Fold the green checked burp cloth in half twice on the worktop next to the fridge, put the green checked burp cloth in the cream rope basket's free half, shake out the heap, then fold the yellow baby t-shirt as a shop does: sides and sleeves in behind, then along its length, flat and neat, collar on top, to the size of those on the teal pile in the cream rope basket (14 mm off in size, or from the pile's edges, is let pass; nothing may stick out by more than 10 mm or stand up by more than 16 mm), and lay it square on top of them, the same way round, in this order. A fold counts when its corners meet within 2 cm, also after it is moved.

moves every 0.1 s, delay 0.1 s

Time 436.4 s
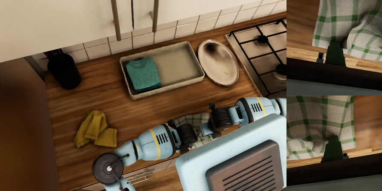C565 R575758317500600501596500529000e652697324 L540759302499600500596501529000e471691271

R507501500
R508501500 L500504500
R509502500
R509502500 L500503500
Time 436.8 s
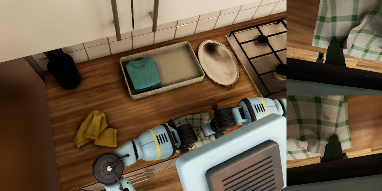C565 R578758317500600501596500529000e655697323 L540759302499600500596500529000e471691271

R508501500
R508501500
R509501500
R509501500
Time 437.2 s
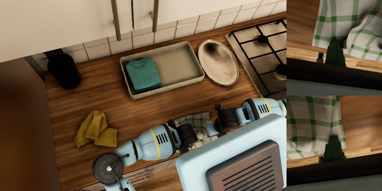C565 R582759317500600501596500529000e659698323 L540759302499600500596500529000e471691271

R507501501 L500504500
R505501501
R505501500
hold
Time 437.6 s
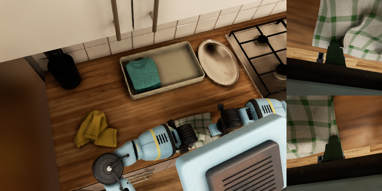C565 R584759317500600501596500529000e662698322 L540759302499600500596500529000e471691271

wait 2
L500503500
R500502501
hold
R501503500
L500504500
hold
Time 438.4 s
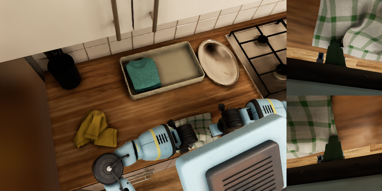C565 R585759317499600501596500529000e663699322 L540759302499600500596500529000e471691271

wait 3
L500503500
L500502500
hold
L500501500
L499501499
L497502499
L495501499
L493501498
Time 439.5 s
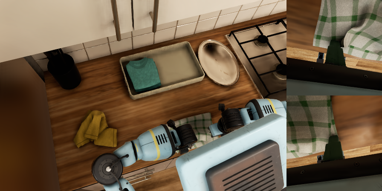C565 R585759317499600501596501529000e663699322 L540759301500600500596500529000e470691271

L492501497
L492501497
L492502498
L492501498
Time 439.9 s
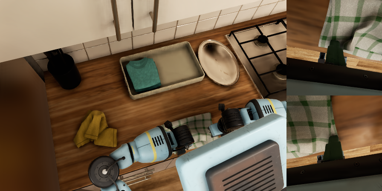C565 R585759317499600501596501529000e663699322 L537759300500600500596500529000e468691269

L492501498
L491502498
L492501498
L493501498
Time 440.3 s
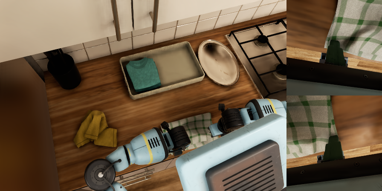C565 R585759317499600501596501529000e663699322 L534759299500600500596500529000e465692266

L494502498
L496501499
L498501499
L499501500
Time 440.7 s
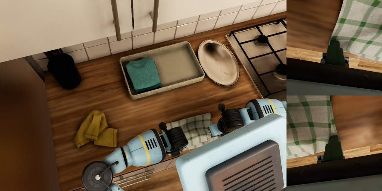C565 R585759317499600501596501529000e663699322 L531759298500600500596500529000e463692265

hold
hold
hold
L500502500
L500503500
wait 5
R500499500
R500494500499500499500
R499492499499500499500
